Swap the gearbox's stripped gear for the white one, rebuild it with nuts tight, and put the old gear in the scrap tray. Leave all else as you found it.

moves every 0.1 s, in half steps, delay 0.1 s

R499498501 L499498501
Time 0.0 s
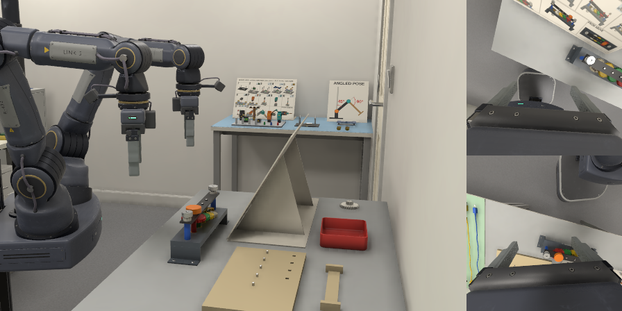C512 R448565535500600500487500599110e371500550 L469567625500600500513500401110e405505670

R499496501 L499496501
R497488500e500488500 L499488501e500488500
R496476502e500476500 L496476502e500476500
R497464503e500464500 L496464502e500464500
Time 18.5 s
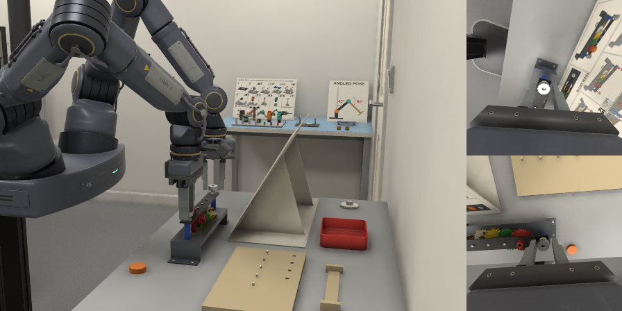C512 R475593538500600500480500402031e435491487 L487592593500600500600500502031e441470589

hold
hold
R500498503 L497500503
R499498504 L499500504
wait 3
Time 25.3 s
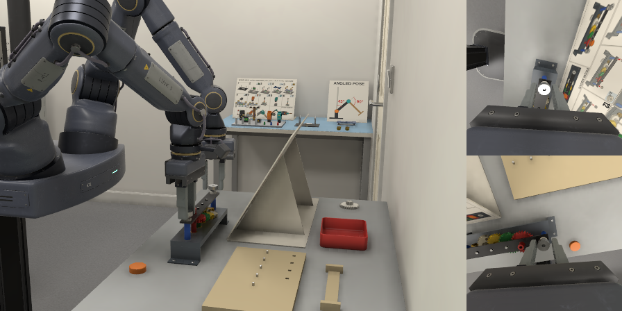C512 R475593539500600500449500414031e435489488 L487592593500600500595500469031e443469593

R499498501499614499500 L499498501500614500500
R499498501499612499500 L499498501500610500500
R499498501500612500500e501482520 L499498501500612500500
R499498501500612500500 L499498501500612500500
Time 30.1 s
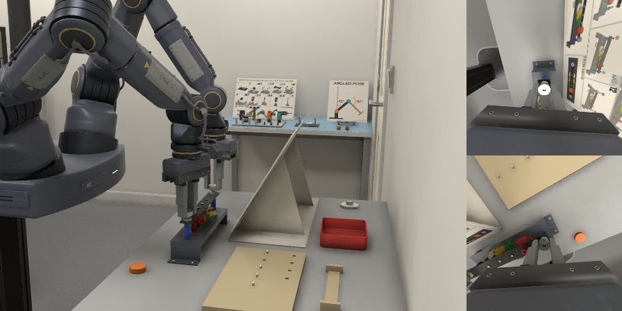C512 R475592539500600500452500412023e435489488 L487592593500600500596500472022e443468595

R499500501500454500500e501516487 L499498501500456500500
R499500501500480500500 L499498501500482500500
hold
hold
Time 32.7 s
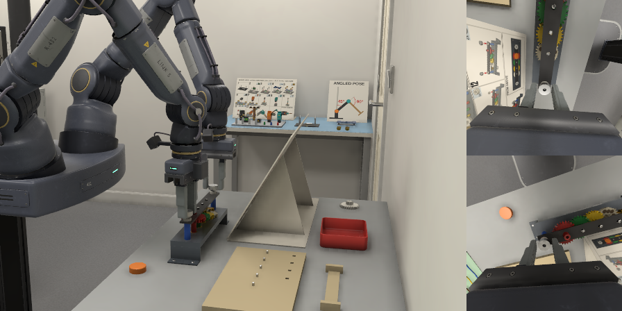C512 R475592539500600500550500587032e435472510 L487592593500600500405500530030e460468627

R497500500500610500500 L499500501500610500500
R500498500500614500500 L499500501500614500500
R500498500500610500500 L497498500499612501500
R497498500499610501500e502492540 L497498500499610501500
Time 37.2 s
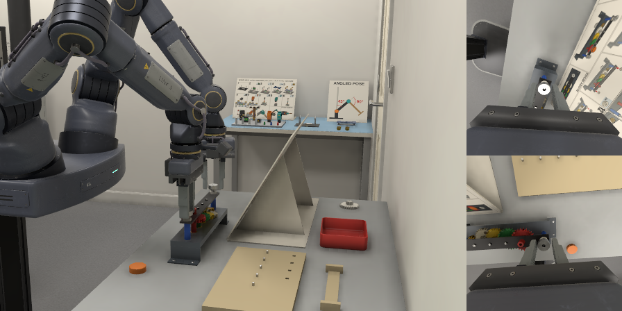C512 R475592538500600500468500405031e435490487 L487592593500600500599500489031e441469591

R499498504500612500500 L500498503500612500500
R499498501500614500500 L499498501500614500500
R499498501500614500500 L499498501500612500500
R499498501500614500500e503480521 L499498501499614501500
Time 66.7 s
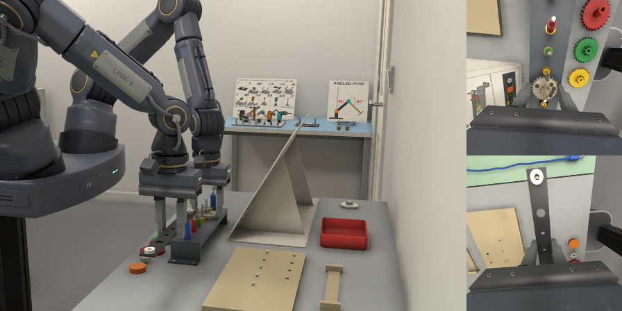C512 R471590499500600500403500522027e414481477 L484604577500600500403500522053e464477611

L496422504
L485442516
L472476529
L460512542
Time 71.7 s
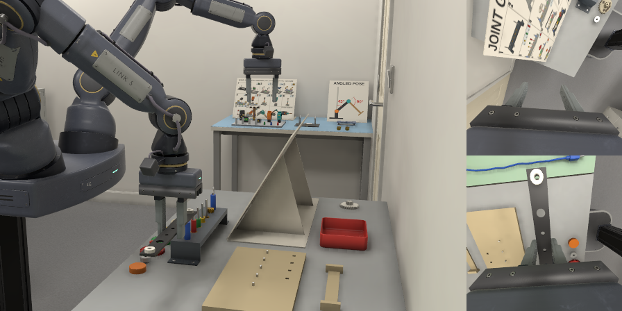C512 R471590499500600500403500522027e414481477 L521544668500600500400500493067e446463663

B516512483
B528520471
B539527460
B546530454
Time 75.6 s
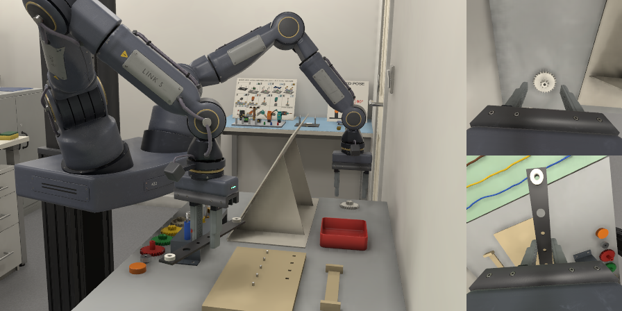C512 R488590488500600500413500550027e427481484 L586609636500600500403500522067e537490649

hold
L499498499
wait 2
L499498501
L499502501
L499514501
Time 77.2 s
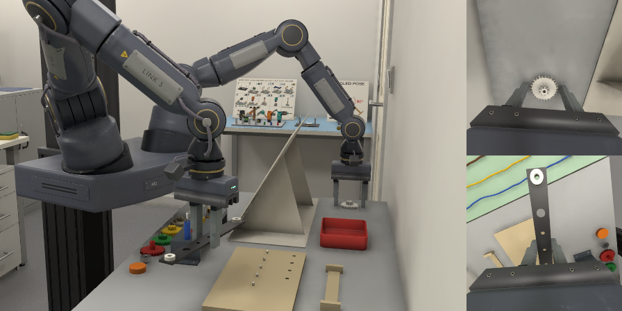C512 R488590488500600500413500550027e427481484 L586617636500600500403500522067e539496649

hold
hold
hold
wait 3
L497478500
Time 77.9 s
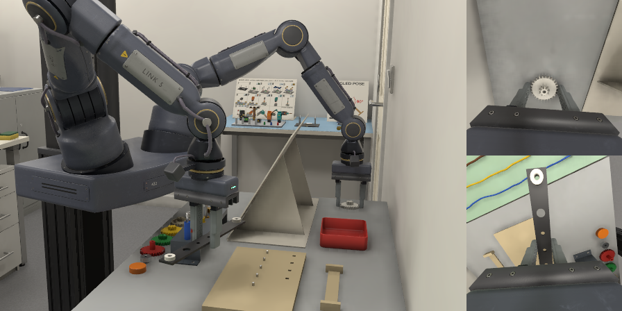C512 R488590488500600500413500550027e427481484 L586617636500600500403500522056e539496648

L497456500
L500434500
L500418500
L497406500
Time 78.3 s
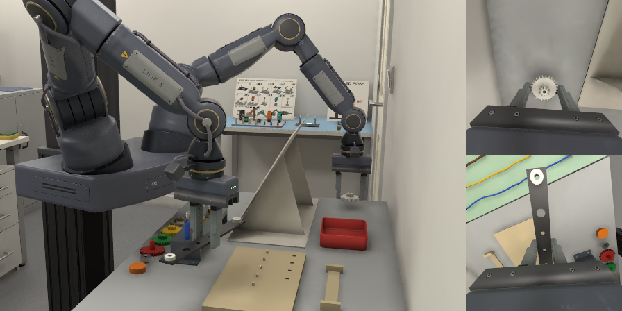C512 R488590488500600500413500550027e427481484 L586609636500600500403501522056e537490649

L497396500
L497394500
L499392501
L499392501
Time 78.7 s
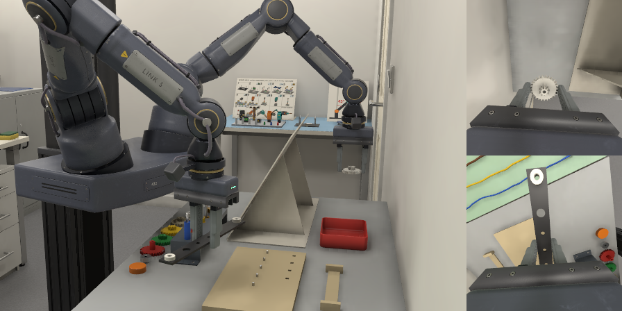C512 R488590488500600500413500550027e427481484 L586585636500600500403501522056e526475652

L499392499
L497394500
L499396501
L499402501
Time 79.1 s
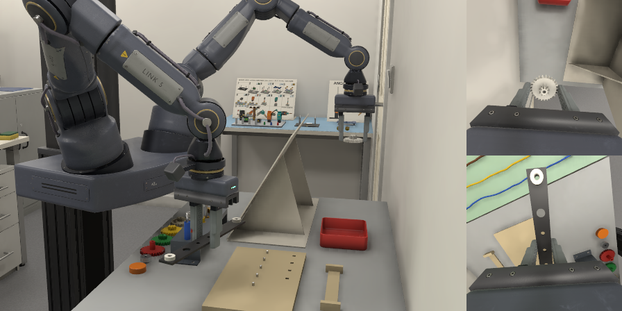C512 R488590488500600500413500550027e428481484 L586565636500600500403500522056e519468653

L499412501
L497432500
L499452499
L499476501
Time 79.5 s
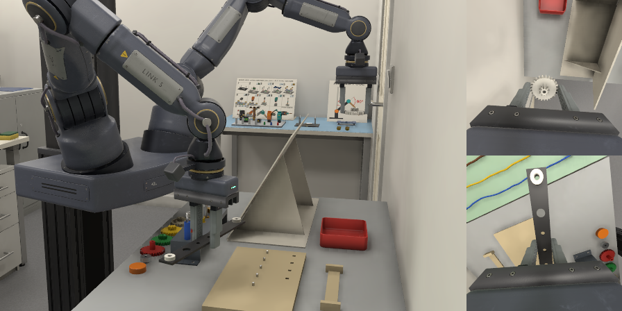C512 R488590488500600500413500550027e428481484 L586545636500600500403500522056e512463653

L499492501
hold
hold
B497498503
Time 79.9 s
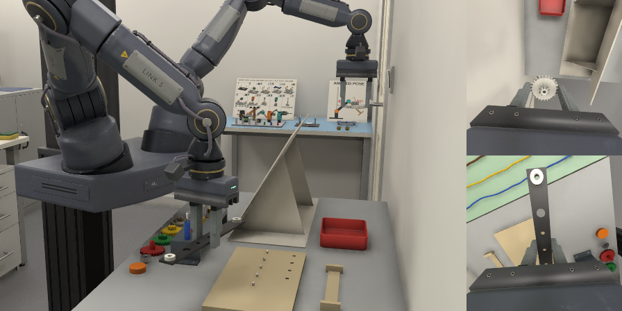C512 R488590488500600500413500550027e428481484 L586543636500600500403500522056e512463653

B489492512
B478484524
B467475535
B459469543
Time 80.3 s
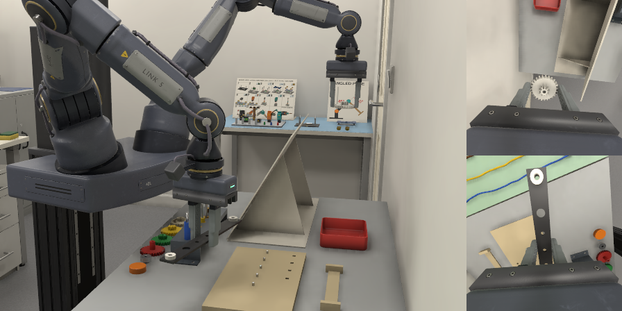C512 R486590491500600500411500546027e426481483 L577544643500600500402500517056e504463656

B453465549
L499498499 B453464551
B455465549
B460469544
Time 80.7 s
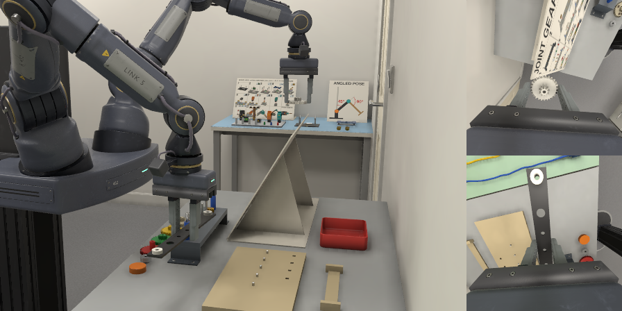C512 R477589497500600500405500532027e419481481 L544543661500600500400500503056e473463663

B468476535
B477483525
B489492511
hold
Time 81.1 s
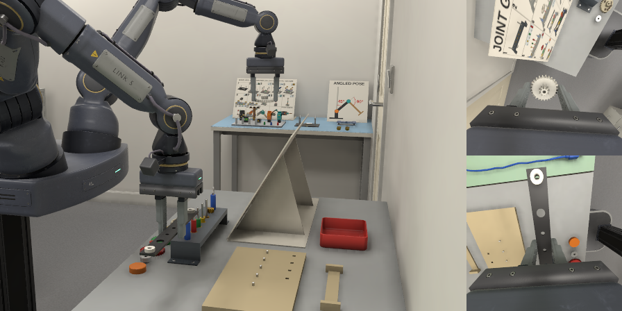C512 R471590500500600500403500523027e415481478 L522543669501600500400501494056e447463665

hold
hold
hold
hold
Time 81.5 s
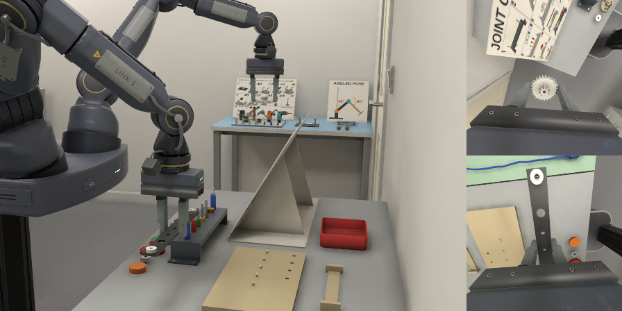C512 R471590500500600500403500523027e414481478 L523543669500600500400500494056e447463665

hold
hold
L492510488
L485524471500502500500
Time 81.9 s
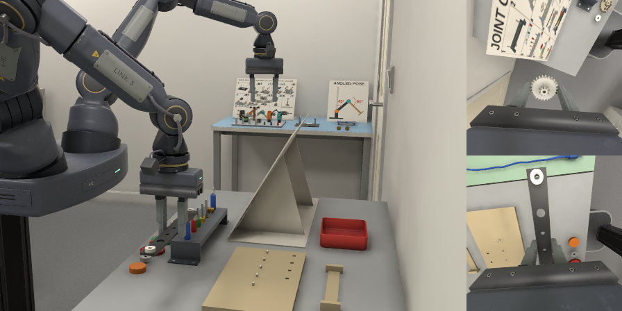C512 R471590500500600500403500523027e414481478 L523544669500600500400500494056e447463665

L476532449500504500500
L469538430500506500500
L462542416500508500500
L459542410500508500500
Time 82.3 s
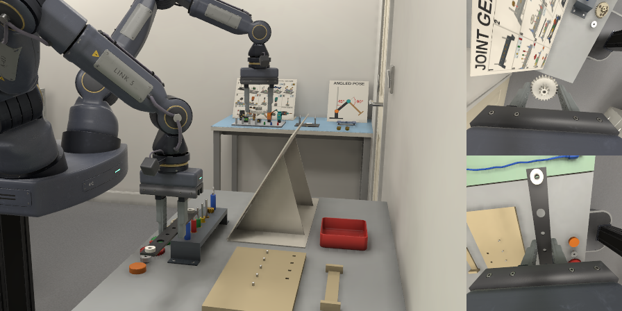C512 R471590500500600500403500523027e414481478 L518551657500600500400500497056e446461663

L459544408500508500500
L459544408500508500500
L459544410500506500500
L458546409499506501500
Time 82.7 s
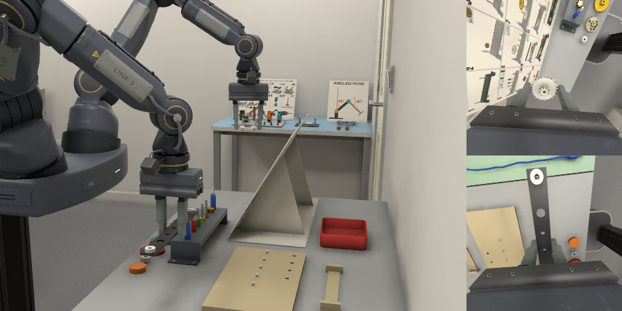C512 R471590500500600500403500523027e414481478 L509561637500600501400500503056e446460659

L459546410497508500500
L459546410499508499500
L459546410500508500500
L459546410500508500500
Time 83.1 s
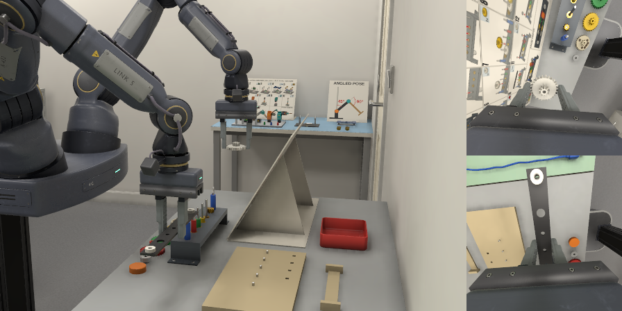C512 R471590500500600500403500523027e414481478 L501572617500600500400500508056e451461652

L459546408500508500500
L459544408500508500500
L459544410500508500500
L459544410497506500500
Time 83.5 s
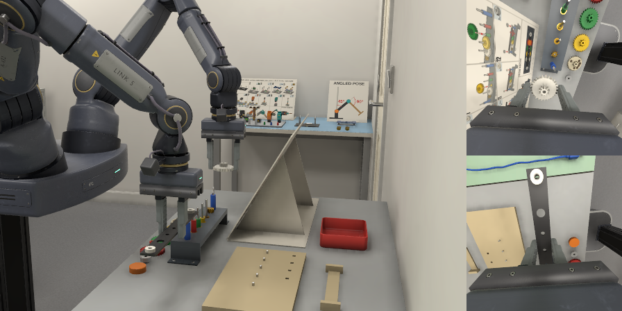C512 R471590500500600500403500523027e414481478 L491583595500600501401500515056e459465635

L461540415497506500500
L465536421499506499500
L472528441500506500500
L482520463
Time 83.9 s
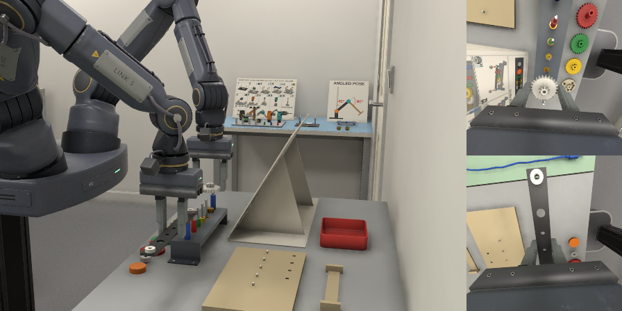C512 R471590499500600500403500523027e414481478 L484591579500600500402500519056e462470621

L491510484
L497502497
hold
hold
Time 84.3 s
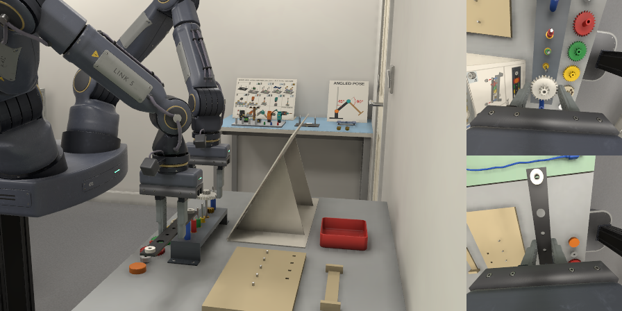C512 R471590500500600500403500523027e414481478 L483592576499600500402499519056e462471619

hold
hold
hold
L499500504
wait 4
L496500502
L496504502499502499500
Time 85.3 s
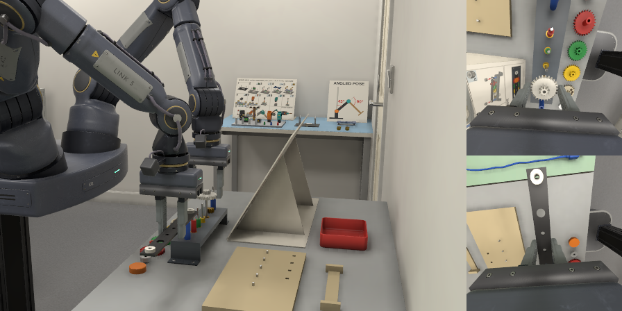C512 R471590500500600500403500523027e414481478 L483593577499600500402499519056e462471619

L499508501
L500510503
L500510503
L499510501
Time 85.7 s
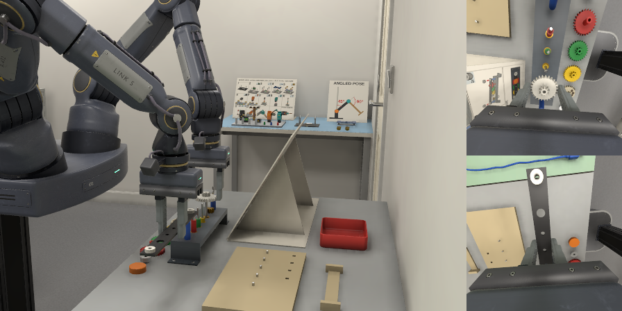C512 R471590500500600500403500523027e414481478 L483594577500600500402500520056e463472618

L499510501
L499510501
L499510501
L497510503
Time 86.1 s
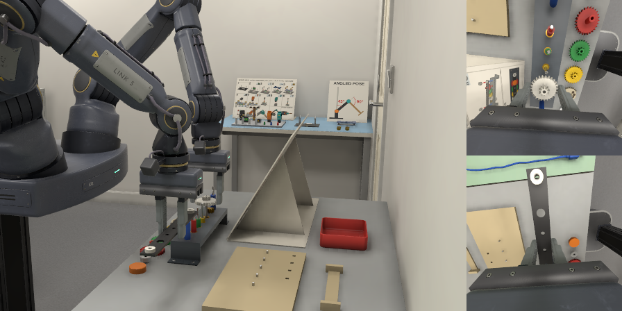C512 R471590500500600500403500523027e414481478 L483597577500600500402500520056e464473617

L497510503
L499510501
L499510501
L499510501
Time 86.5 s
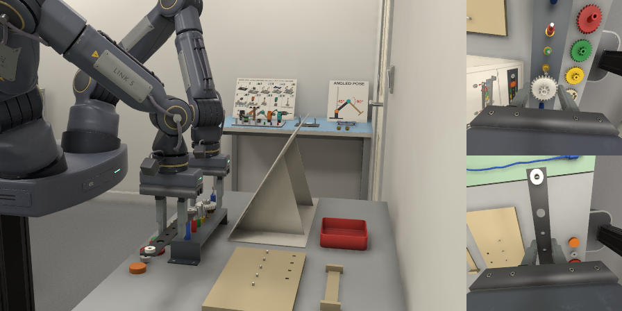C512 R471590500500600500403500523027e414481478 L483600577500600500402500520056e465475615

L499510501
L499510501
L499510501
L499510501
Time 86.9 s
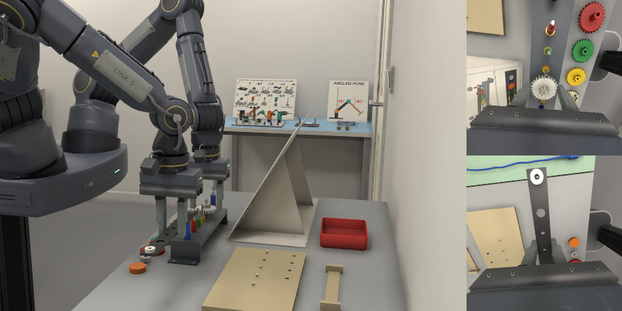C512 R471590500500600500403500523027e414481478 L483602577500600500402500520056e466477614

L499510501
L499510501
L499510501
L499506501
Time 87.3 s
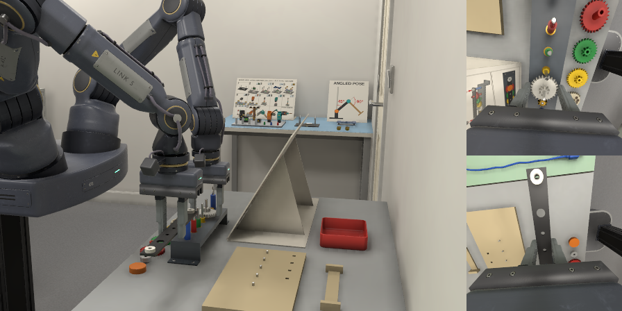C512 R471590500500600500403500523027e414481478 L483605577500600500402500520056e467478613

hold
hold
L497500503500500500512
hold
hold
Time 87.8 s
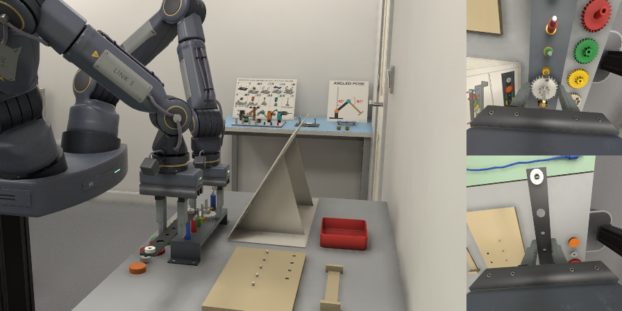C512 R471590500500600500403500523027e414481478 L483605577500600500402500520056e467479613

hold
L499494501
L499474501
L496452502
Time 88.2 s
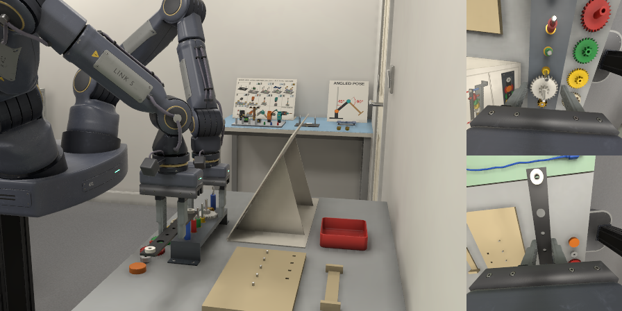C512 R471590500500600500403500523027e414481478 L483604577500600500402500520068e467479613

L483440504
L466440505
L449456506
L440476508500502500500
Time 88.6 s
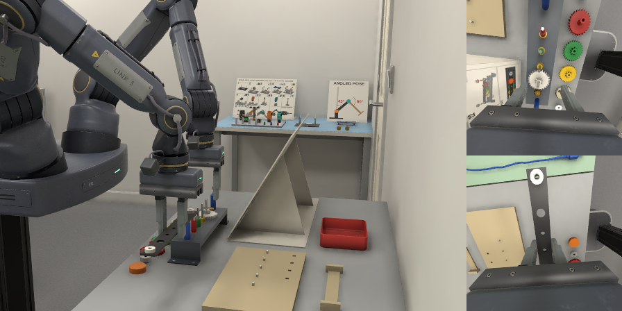C512 R471590500500600500403500523027e414481478 L477592577500600500402500520068e459468618

L435508510
L437540508500502500500
L444570506501502501500
L458582505
